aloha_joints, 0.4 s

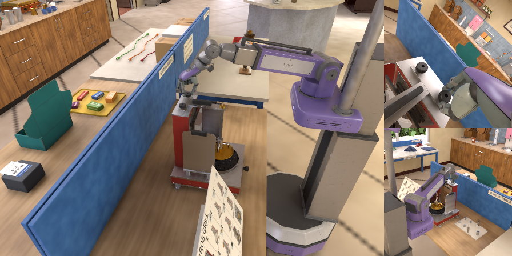R joints -19 102 72 -1 -66 3, 660 228 420, -1 0 -100, 96 29 -1, 21, tips 14 29 122, 25 65 123, 6 64 123, -8 30 73, -16 31 64. Torso joints 707. Base. Camera 401 1303 1021, 18 -79 -59, -98 -21 -1
[-0.338, 1.781, 0.072, -0.020, -1.143, 0.047, 0.23, 0.014, 0.029, 0.122, 0.025, 0.065, 0.123, 0.006, 0.064, 0.123, -0.008, 0.030, 0.073, -0.016, 0.031, 0.064, 0.707, 0.000, 0.000, 0.000]

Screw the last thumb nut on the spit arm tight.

[-0.493, 1.768, 0.110, -0.556, -1.449, 1.064, 0.07, 0.017, 0.049, 0.114, 0.022, 0.052, 0.120, 0.006, 0.056, 0.120, -0.008, 0.028, 0.067, -0.016, 0.030, 0.059, 0.707, 0.000, 0.000, 0.000]
